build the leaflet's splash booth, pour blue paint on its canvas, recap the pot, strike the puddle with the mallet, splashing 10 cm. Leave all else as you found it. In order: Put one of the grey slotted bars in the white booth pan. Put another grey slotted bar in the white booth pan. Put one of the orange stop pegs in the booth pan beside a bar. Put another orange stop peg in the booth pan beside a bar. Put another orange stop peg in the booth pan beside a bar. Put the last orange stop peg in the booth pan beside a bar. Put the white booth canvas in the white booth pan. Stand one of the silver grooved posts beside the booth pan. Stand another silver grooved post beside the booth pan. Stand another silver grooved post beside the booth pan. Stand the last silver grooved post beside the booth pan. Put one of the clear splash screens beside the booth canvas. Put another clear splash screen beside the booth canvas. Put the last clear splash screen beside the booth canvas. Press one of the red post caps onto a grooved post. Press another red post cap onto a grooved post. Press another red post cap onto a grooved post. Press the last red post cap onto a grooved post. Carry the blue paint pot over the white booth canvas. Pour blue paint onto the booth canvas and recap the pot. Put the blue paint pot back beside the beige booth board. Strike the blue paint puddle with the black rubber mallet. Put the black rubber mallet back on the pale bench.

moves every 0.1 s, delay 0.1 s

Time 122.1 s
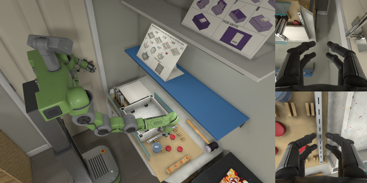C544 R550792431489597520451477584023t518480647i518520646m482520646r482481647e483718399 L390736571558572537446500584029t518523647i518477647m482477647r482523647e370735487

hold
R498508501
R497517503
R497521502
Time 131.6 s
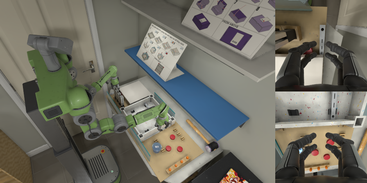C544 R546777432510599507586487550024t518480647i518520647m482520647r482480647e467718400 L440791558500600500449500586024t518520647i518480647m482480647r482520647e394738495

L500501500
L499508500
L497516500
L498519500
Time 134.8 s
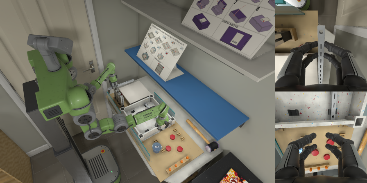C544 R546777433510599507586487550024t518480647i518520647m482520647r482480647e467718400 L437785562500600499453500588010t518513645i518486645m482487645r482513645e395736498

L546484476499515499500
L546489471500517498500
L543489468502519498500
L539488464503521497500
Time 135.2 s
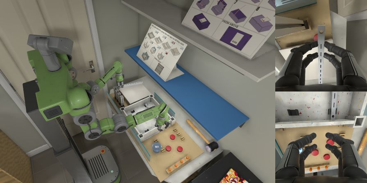C544 R546778433510599507586488550024t518480647i518520647m482520647r482480647e467718400 L455778552500600499473501596010t518513645i518486645m482487645r482513645e403731498

L536487460503522497500
L532487457503524497500
L529487455502525498500e510502485
L526487454501526499500e511500486
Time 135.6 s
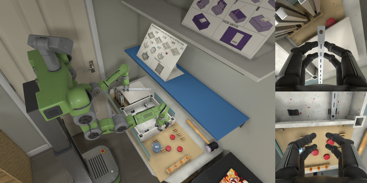C544 R546778432510599507586487550024t518480647i518520647m482520647r482480647e467718400 L471773536503600503506496600010t518513645i518486645m482487645r482513645e408731491

L525487453500527500500e512496487
L523490452499527501500e512494487
L520495451498527502500e512496486
L516503450498527502500e509501485
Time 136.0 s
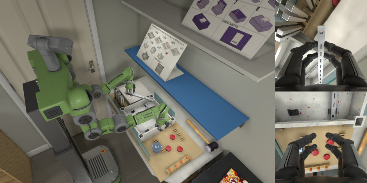C544 R546778432510599507586488550024t518480647i518520647m482520647r482480647e467718400 L483768516504600503544495590010t518513645i518486645m482487645r482513645e413730485

L512511450498527502500
L509519451499525501500
L506524456499522501500
L503526466499517500500
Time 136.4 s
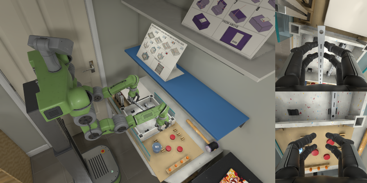C544 R546778432510599507586487550024t518480647i518520647m482520647r482480647e467718400 L489773494501600501575499566010t518513645i518486645m482487645r482513645e416732478

L501522478499511500500
L500513490499505499500
hold
L498499500499500499500
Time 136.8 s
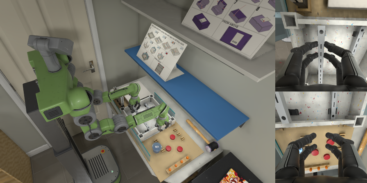C544 R546778432510599507586487550024t518480647i518520647m482520647r482480647e467718400 L490782484499600501586500551010t518513645i518486645m482487645r482513645e415735474

hold
L498500501
L499504501498500499500
L499508501
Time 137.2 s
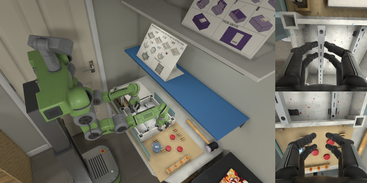C544 R546778432510599507586487550024t518480647i518520647m482520647r482480647e467718400 L490782484500600500586500551010t518513645i518486645m482487645r482513645e415736474

L498510501498501499500
L498512501
L498517500
L499520500
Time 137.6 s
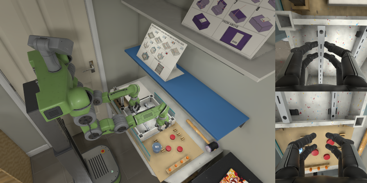C544 R546778432510599507586487550024t518480647i518520647m482520647r482480647e467718400 L490787484501600498587501550010t518513645i518486645m482487645r482513645e414737475

L499518500
L499514500
L499512500
L499511500
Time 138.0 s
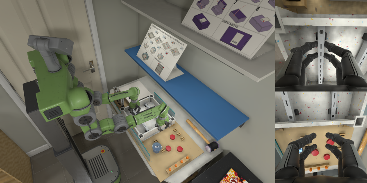C544 R546778432510599507586487550024t518480647i518520647m482520647r482480647e467718400 L490795484500600498587501550010t518513645i518486645m482487645r482513645e413739474

L498507500
hold
hold
hold
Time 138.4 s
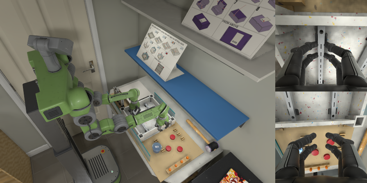C544 R546778432510599507586487550024t518480647i518520647m482520647r482480647e467718400 L490798484501600498587500550010t518513645i518486645m482487645r482513645e413740474

L498500501500500500500t500482491i500528486m500528486r500473486
Lt500494497i500510496m500510496r500490496
Lt500501500i500500501m500499500r500501500
Lt500501500i500499500
Lt500501500i500498500m500498500r500501500
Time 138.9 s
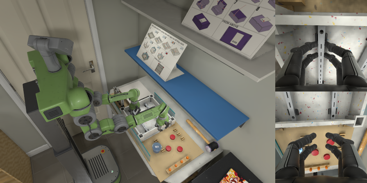C544 R546778432510599507586487550024t518480647i518520647m482520647r482480647e467718400 L490798484501600498587500550013t518515646i518485646m482485646r482515646e413740474

Lt500501500i500498500m500498500r500501500
Lt500502500i500497500m500498500r500502500
Lt500502500i500497500
Lt500502500i500496500
hold
R499499499500499499500t500498500i500502500m500502500r500498500 L498498501t500502500
R500498495500494499500 L498492501
R501498489500487499500 L498484501i500498501
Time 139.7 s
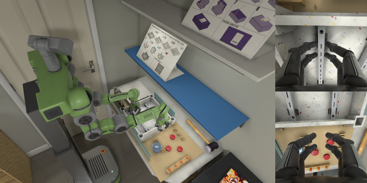C544 R546778432511599507585487550024t518480647i518520647m482520647r482480647e467719400 L490798484501600498587500550020t518518646i518482645m482482646r482518646e413740474

R502497482499479500500 L499475500m500499500
R503497476499473500500 L499471500m500498500r500502500
R506496472500470499500 L499473500
R506498471500469499500 L499479500t500501500
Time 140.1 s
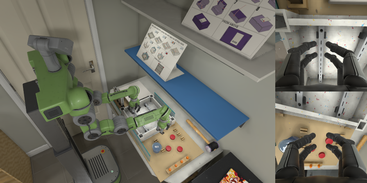C544 R548777425509599509567487573028t518478647i518522647m482522647r482478647e468719397 L490789484501600498587500550023t518519646i518480646m482482646r482518646e413738474

R506498471500468500500 L499488500t500501501m500499501
R506498471500468500500
R506499471501467500500 Lr500501500
R506501471501467500500
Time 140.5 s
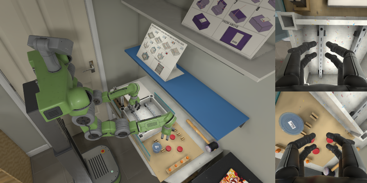C544 R551776413504599513527486595028t518478647i518522647m482522647r482478647e472719392 L490783484501600498587500550024t518520646i518480646m482480647r482520646e414736475

R506501471500468500500
R505502472500468500500
R503503474499468500500
R502505475498468499500
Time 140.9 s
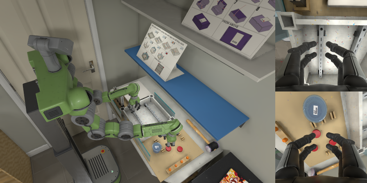C544 R554777400496599515480485597028t518478647i518522647m482522647r482478647e478718387 L490783484501600498587500550024t518520647i518480646m482480647r482520646e414736475

R502506475498468498500
R501507475498468497500
R500507474498468496500
R499508474498468495500
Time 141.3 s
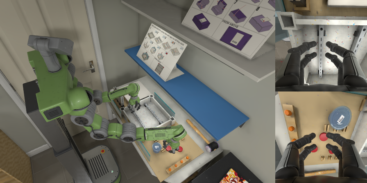C544 R555780389492599510437487577028t518478647i518522647m482522647r482478647e482719383 L490783484501600498587500550024t518520647i518480646m482480647r482520646e414736475

R498509473498468495500
R497510473498468495500
R497510473498468495500
R497510473498468496500
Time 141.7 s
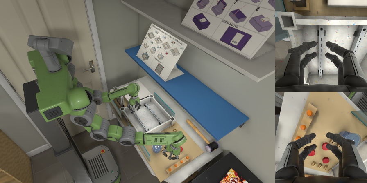C544 R555785377495600505408494539028t518478647i518522647m482522647r482478647e480723380 L490783484501600498587500550024t518520647i518480646m482480647r482520646e414736475

R497509473498469497500
R497508475498471497500
R497506480498476498500
R496504486499483499500
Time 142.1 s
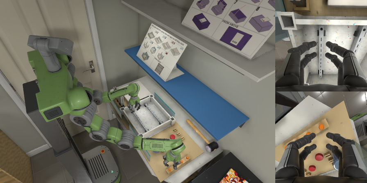C544 R554789365499600501400499495028t518478647i518522647m482522647r482478647e478727376 L490783484501600498587500550024t518520647i518480646m482480647r482520646e414736475

R498501493499491499500
hold
hold
hold
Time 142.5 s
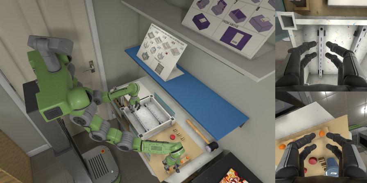C544 R554791361500600500402500478028t518478647i518522647m482522647r482478647e478728375 L490783484501600498587500550024t518520647i518480646m482480647r482520646e414736475

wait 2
R498499501
R497498502
L498500501
hold
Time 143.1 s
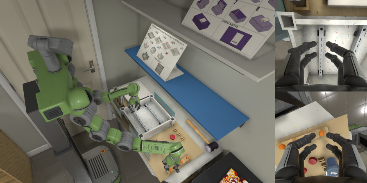C544 R554791362500600500402500479028t518478647i518522647m482522647r482478647e477728375 L490783484501600498587500550024t518520647i518480646m482480647r482520646e414736475

R499499500
L499499500
R498503501
R496509504501500499500
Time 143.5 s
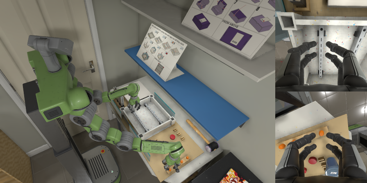C544 R554791362500600500402500479028t518478647i518522647m482522647r482478647e477728375 L490784484501600498587500550024t518520647i518480646m482480647r482520646e414736475

R496514504
R497516502
R498513501
hold
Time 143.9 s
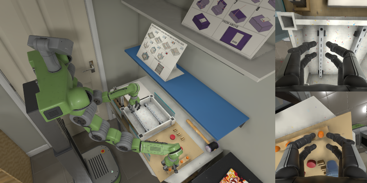C544 R553797363500600501402500479028t518478647i518522647m482522647r482478647e476730375 L490783484501600498587500550024t518520647i518480646m482480647r482520646e414736475

hold
hold
Rt500506500i500494500m500494500r500506500
Rt500511500i500489500m500489500r500511500
Rt500504499i500495499m500495499r500505499
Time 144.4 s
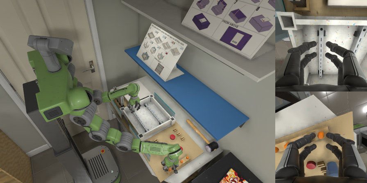C544 R553798363500600501402500479026t518479647i518521647m482521647r482479647e476731375 L490783484501600498587500550024t518520647i518480646m482480647r482520646e414736475

Rt500502500i500499500m500498500r500501500
Rm500496500r500504500
Rt500505499i500494499m500495499r500505499
Rt500508497i500489496m500490496r500510496
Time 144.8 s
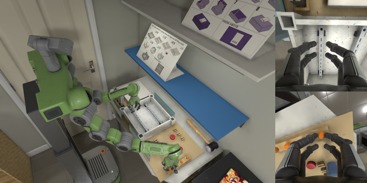C544 R553798363500600501402500479016t518484647i518517647m482515647r482485647e476731375 L490783484501600498587500550024t518520647i518480646m482480647r482520646e414736475

Rt500509496i500486495m500490495r500510495
hold
Rt500509497
Rm500496499r500504499
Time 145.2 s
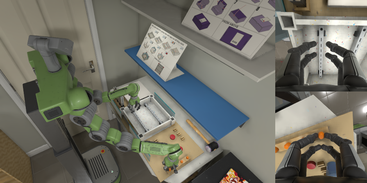C544 R553798363500600501402500479013t518486646i518515647m482506643r482493643e476731375 L490783484501600498587500550024t518520647i518480646m482480647r482520646e414736475

hold
hold
R498487501500499500500
R497474505500498500500
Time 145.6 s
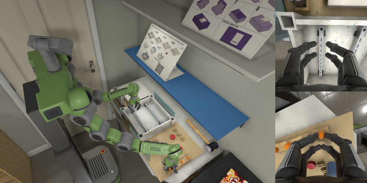C544 R553798363500600501402500479013t518486647i518515647m482506644r482493644e476731375 L490783484501600498587500550024t518520647i518480646m482480647r482520646e414736475

R492470520501492499500
R485472535501487499500
R480476543501487500500
R478479547501489501500
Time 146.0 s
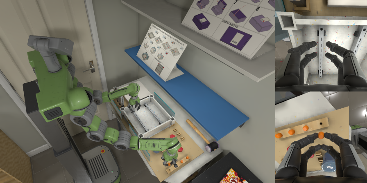C544 R550787371502600501405502468013t518486647i518515646m482506644r482493644e472731379 L490783484501600498587500550024t518520647i518480646m482480647r482520646e414736475

R477481547501491502500
R477481547500493502500
R476482547500494503500
R475484547500495502500
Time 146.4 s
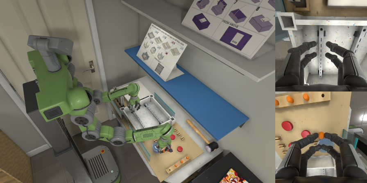C544 R541779390501600501410501456013t518486647i518515646m482506644r482493644e465731386 L490784484501600498587501550024t518520647i518480646m482480647r482520646e414736475

R474486548500496502500
R473489549499497501500
R473495549e488501515 Le501499500
R474502549
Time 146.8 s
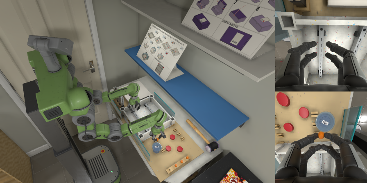C544 R530773410499600500413500450013t518486647i518515646m482506644r482493644e458729392 L490783484501600498587500550024t518520647i518480646m482480647r482520646e414736475

R475510548
R477516546501499500500
R480523538
R484526528
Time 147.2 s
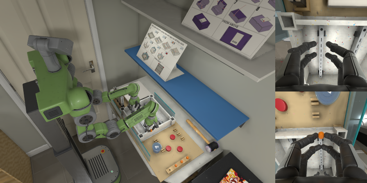C544 R520776431500600500414499450013t518486647i518515646m482506644r482493644e453731398 L490784484501600498587501550024t518520647i518480646m482480647r482520646e414736475

R491527516
R496524506
R499515500
hold
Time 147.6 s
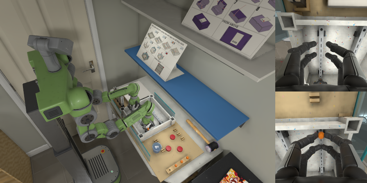C544 R516788439499600500414499449013t518486647i518515646m482506644r482493644e451736399 L490783484501600498587500550024t518520647i518480646m482480647r482520646e414736475

hold
hold
R500503500
R501507499
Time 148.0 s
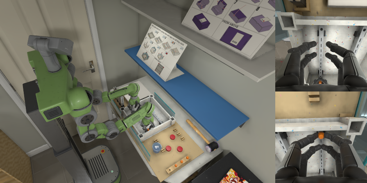C544 R516789439499600500414500449013t518486647i518515646m482506644r482493644e451736399 L490783484501600498587500550024t518520647i518480646m482480647r482520646e414736475

R501508499
R500507499
R499507500
R498508500
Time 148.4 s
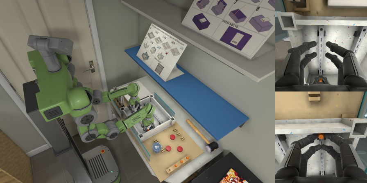C544 R517792439499600500414500449013t518486647i518515646m482506644r482493644e451737399 L490784484501600498587500550024t518520647i518480646m482480647r482520646e414736475

R498505500
R499501499500500499500
hold
hold
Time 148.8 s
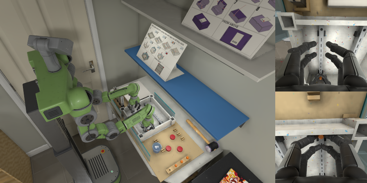C544 R517795438500600500414500449013t518486647i518515646m482506644r482493644e451738399 L490783484501600498587500550024t518520647i518480646m482480647r482520646e414736475

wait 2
Rt500504498i500493498m500498499r500502499
Rt500499500i500499500m500499500r500501500
Ri500501500m500501500r500499500
Rt500499500i500502500m500502500r500498500
Rt500498500i500502500m500503500r500497500
Rt500497500i500503500m500503500r500497500
Rt500495500i500505500m500509501r500491501
Ri500504500m500510502r500491502
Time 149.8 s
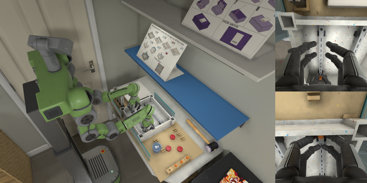C544 R517795438500600500414500449019t518483647i518518647m482509644r482490644e451738399 L490784484501600498587500550024t518520647i518480646m482480647r482520646e414736475

Ri500502500m500509502r500491502
hold
R499492500m500503501 L497496507500497499500
R499478500 L494492519499492498500
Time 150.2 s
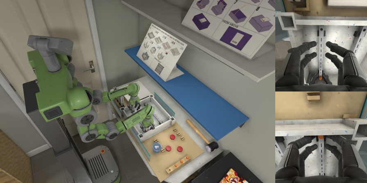C544 R517795438500600500414500449026t518479647i518521647m482519646r482481646e451738399 L490783484501600498587500550024t518520647i518480646m482480647r482520646e414736475

R499470500500504500500t500499500i500501500m500502501r500498501 L492488532498486497500e494501512
R499471500500510500500m500502500 L490486544497480496500e493501516
R500477498500518501500r500498500 L488485551497476495500e493501519
R502483495500527501500 L486488553497475495500
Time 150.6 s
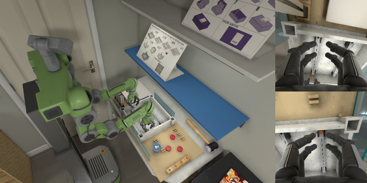C544 R517784438500600501411501455027t518478647i518522647m482521647r482479647e451734399 L487779497506600496575498566024t518520647i518480646m482480647r482520646e412736479

R505487492501533501500 L482491552497474495500
R507489488501534501500 L478492550497474494500
R510490483501534501500e507495496 L474491548498474495500
R512491479501534501500 L471492547498473496500
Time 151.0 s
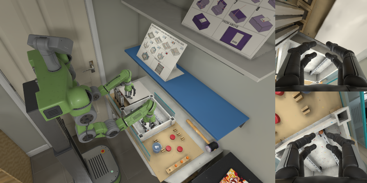C544 R519778435500600502400500499028t518478647i518522647m482522647r482478646e452730398 L481775519516599495545498589024t518520647i518480646m482480647r482520646e406736487

R514493477501534501500 L470493546498474496500
R515495476501534502500 L470494546499476496500
R516496475501535502500 L472495541499479497500
R517497474500535501500 L477496534500483498500
